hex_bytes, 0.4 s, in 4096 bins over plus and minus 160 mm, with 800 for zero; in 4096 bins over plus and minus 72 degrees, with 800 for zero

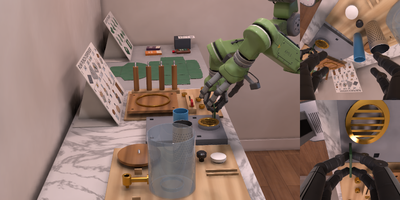R 235 620 1563, -1 97 25, -100 0 -2, 0, tips 18 -6 146, 18 9 146, -18 8 146, -18 -7 146. L 196 454 1250, -40 82 41, -72 0 -70, 94, tips 19 55 147, 18 -55 147, -18 -55 147, -18 54 147. Base. Camera 697, -1 35 94, 100 4 0

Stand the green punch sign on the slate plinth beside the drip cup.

7D57FE85A7F986D802FED8008008008008008008008008008008008007FC7FF803800800800403800800800800800800800800800800800800800800800
